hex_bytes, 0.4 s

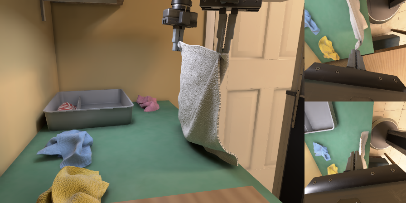R 86 0 796, -9 100 -1, 93 9 35, 2. L 145 -2 465, -8 100 -2, 94 7 -33, 2. Base. Camera 301, 0 24 97, 100 0 0

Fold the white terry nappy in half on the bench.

8266919C68A28206CFFFF7376E19898867B9759FFF800800800
